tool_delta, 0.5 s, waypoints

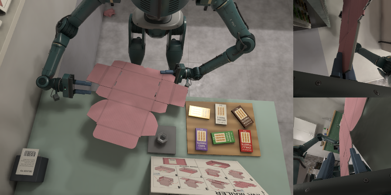R -282 936 431, 99 16 -6, -17 81 -56, 36. L 91 1040 574, -98 -15 -8, 11 -92 36, 3. Base. Camera 1063, 0 93 38, 100 0 0

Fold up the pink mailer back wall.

R494529555512500541500 L500500500499500500497
